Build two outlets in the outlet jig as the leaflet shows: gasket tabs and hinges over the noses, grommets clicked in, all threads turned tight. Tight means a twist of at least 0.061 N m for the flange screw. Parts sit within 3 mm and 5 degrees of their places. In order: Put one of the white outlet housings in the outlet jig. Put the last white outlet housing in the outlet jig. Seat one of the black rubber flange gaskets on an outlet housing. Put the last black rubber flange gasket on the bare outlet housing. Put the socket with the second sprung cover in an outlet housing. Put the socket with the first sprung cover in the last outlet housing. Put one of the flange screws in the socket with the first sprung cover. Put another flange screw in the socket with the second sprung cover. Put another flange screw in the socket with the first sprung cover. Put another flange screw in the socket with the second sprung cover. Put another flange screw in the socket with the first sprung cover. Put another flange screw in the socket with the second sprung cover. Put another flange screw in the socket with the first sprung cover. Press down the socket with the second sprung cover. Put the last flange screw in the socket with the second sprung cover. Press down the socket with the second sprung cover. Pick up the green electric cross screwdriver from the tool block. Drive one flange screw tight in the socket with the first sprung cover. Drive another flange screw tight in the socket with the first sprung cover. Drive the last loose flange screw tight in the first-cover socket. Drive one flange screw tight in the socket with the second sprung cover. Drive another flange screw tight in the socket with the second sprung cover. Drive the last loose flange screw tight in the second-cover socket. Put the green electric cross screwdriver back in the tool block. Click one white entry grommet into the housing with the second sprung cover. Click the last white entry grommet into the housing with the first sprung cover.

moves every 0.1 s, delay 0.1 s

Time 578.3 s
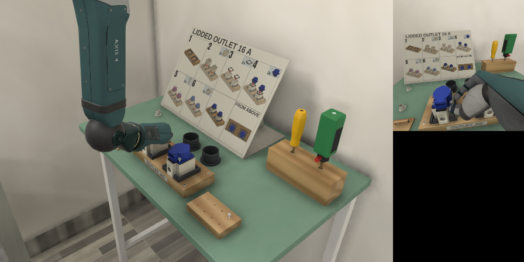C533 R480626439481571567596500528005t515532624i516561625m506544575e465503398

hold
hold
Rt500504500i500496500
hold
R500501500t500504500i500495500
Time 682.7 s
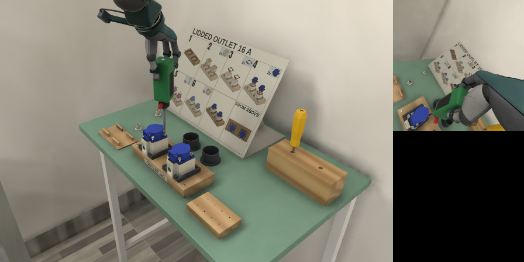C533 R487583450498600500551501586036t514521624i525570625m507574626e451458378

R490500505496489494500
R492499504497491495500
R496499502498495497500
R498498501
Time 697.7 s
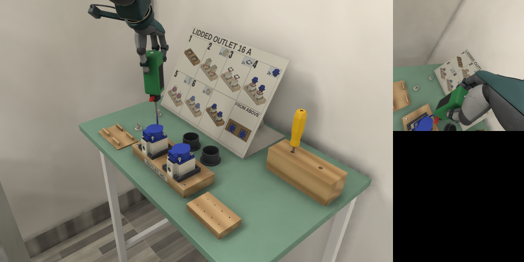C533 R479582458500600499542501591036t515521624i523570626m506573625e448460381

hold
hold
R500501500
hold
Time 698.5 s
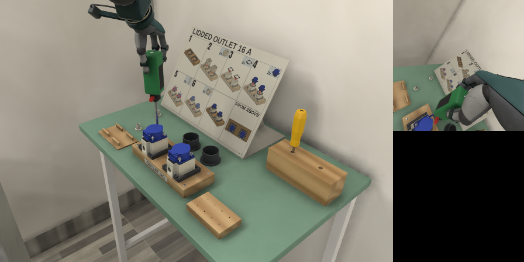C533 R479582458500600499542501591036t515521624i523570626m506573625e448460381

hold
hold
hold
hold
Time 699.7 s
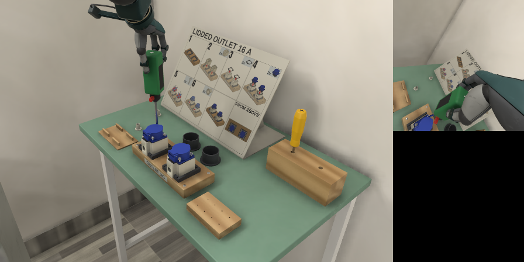C533 R479582458500600499542501591036t515521624i523570626m506573625e448460381

hold
hold
hold
hold
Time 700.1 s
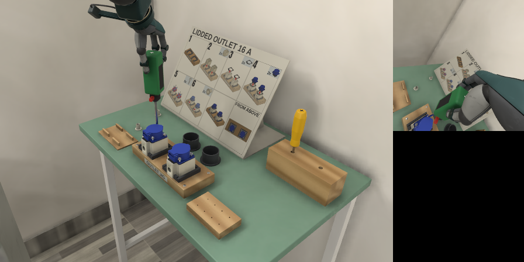C533 R479582458500600499542501591036t515521624i523570626m506573625e448460381

hold
hold
hold
hold
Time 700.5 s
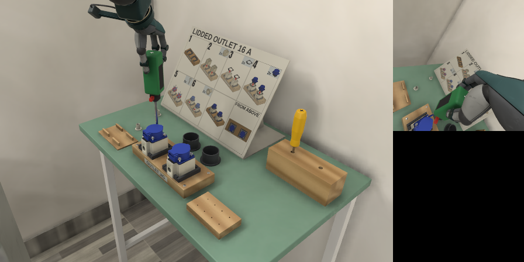C533 R479582458500600499542501591036t515521624i523570626m506573625e448460381

hold
hold
hold
hold
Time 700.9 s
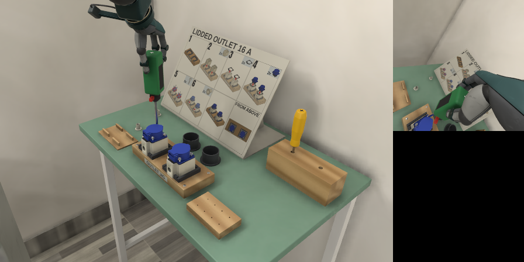C533 R479582458500600499542501591036t515521624i523570626m506573625e448460381

hold
hold
hold
hold
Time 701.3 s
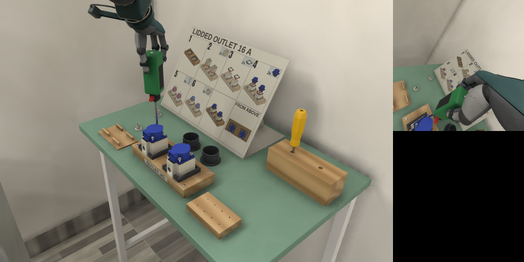C533 R479582458500600499542501591036t515521624i523570626m506573625e448460381

hold
hold
hold
hold
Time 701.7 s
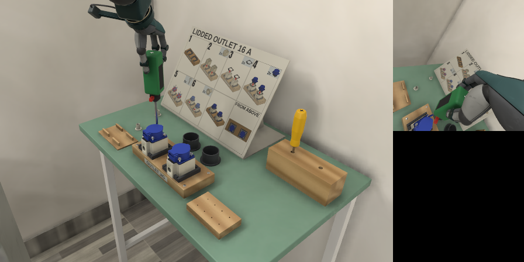C533 R479582458500600499542501591036t515521624i523570626m506573625e448460381

hold
hold
R500501500
hold
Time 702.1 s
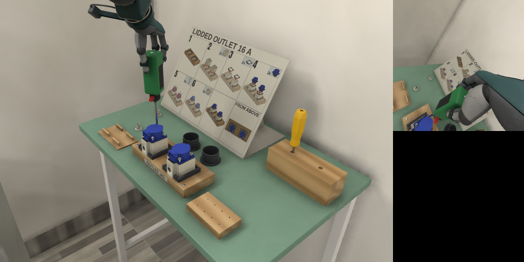C533 R479582458500600499542501591036t515521624i523570626m506573625e448460381

hold
hold
hold
hold
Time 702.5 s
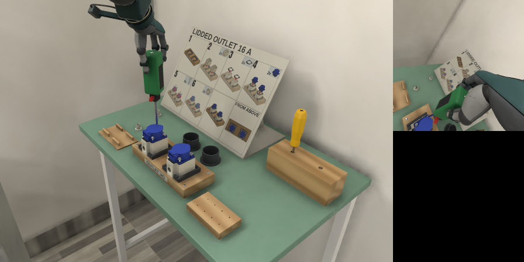C533 R479581458500600499542501591036t515521624i523570626m506573625e448460381

hold
hold
hold
hold
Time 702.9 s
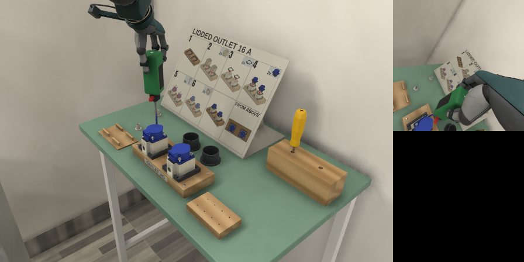C533 R479581458500600499542501591036t515521624i523570626m506573625e448460381

hold
hold
hold
hold
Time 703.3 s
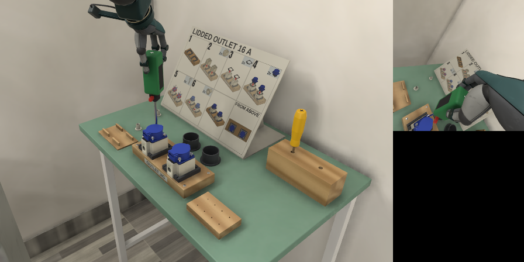C533 R479581458500600499542501591036t515521624i523570626m506573625e448460381

hold
hold
hold
hold
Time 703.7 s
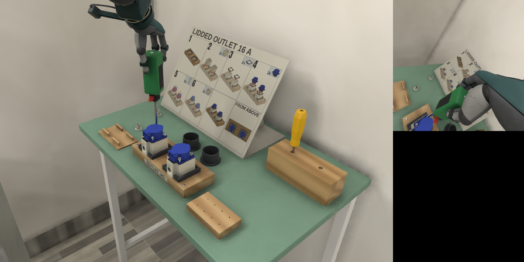C533 R479582458500600499542501591036t515521624i523570626m506573625e448460381

hold
hold
hold
hold
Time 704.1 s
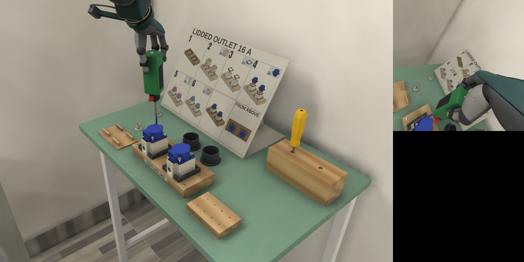C533 R479582458500600499542501591036t515521624i523570626m506573625e448460381

hold
hold
hold
hold
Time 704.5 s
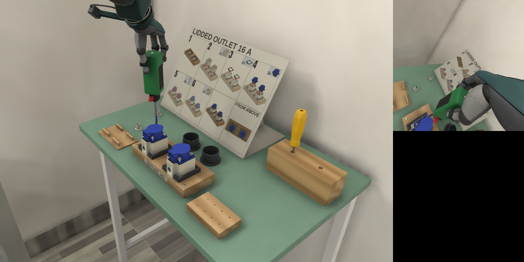C533 R479582458500600499542501591036t515521624i523570626m506573625e448460381

hold
hold
hold
hold
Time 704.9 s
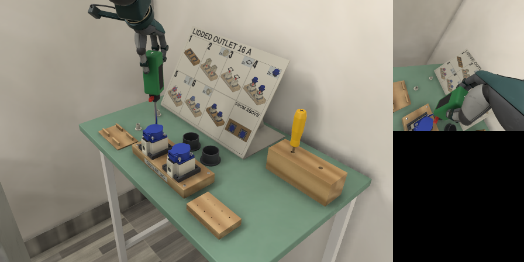C533 R479582458500600499542501591036t515521624i523570626m506573625e448460381

hold
hold
hold
hold
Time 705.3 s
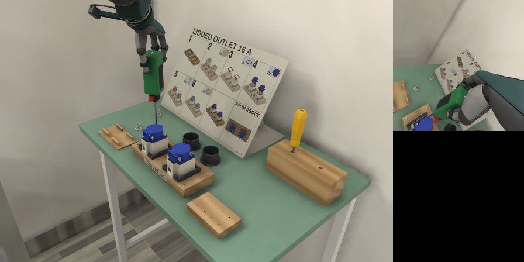C533 R479582458500600499542501591036t515521624i523570626m506573625e448460381

hold
hold
hold
R499500500500499500500
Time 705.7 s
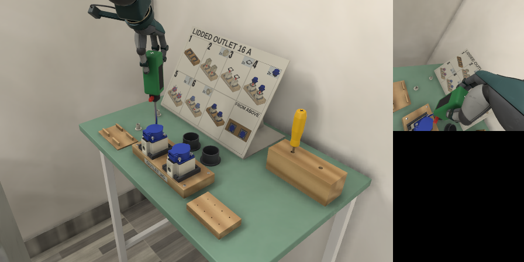C533 R479582458500600499542501591036t515521624i523570626m506573625e448460381

R498499501500498499500
R498498501499498499500t503540485
R499497501499498499500
R499496501
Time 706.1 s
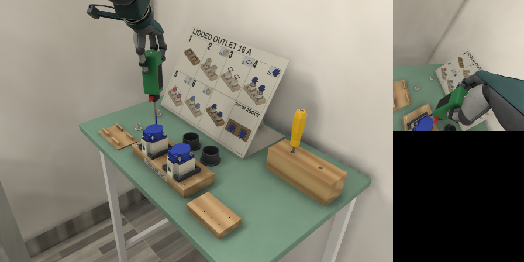C533 R479581458501600499540501592036t515521624i523570626m506573625e447460381

R500495500
R501494499500501500500
R502494499501502501500
R504493499501504502500
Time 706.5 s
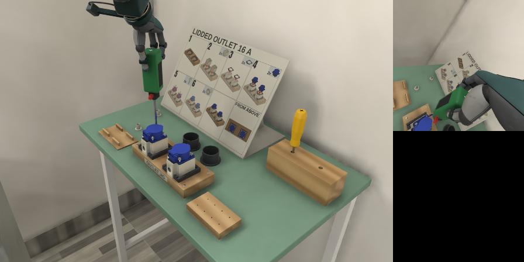C533 R479580458501600499540501592036t515521624i523570626m506573625e447459380

R505492500502505502500
R504491501501503501500
R503492501
R502495501500501500500
